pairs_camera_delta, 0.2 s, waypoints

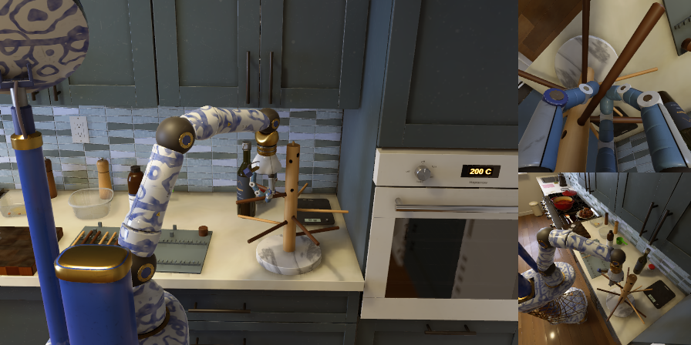R 22 72 1552, -1 89 45, -37 -42 83, 7, tips 0 -16 147, 7 6 144, -5 6 144. Base. Camera 906, 1 -92 -38

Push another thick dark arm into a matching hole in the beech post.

position x=-1 y=-7 z=+17 rotation rx=+4.2 ry=+11.1 rz=+6.1 grip=-7 thumb thumb_x=+0 thumb_y=+12 thumb_z=-5 index index_x=-7 index_y=-6 index_z=-5 middle middle_x=+5 middle_y=-6 middle_z=-4 | base forward=+0 left=+0 turn_left=+0.0
